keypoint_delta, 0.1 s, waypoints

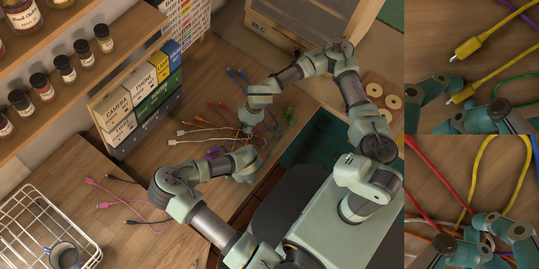R 193 1316 701, -9 99 4, 90 10 -43, 15, tips 0 28 100, 8 4 146, -8 4 147. L 169 1317 508, 5 98 20, 23 -20 95, 30, tips 0 -29 102, 17 -10 146, -18 -10 146. Base. Camera 1333, 2 89 45, 100 -2 0

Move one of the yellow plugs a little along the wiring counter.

R500502501496499502504500499t500500499i500500500m500500500 L500503500495504477506495523t500500499i490506497m512505497 B501499500
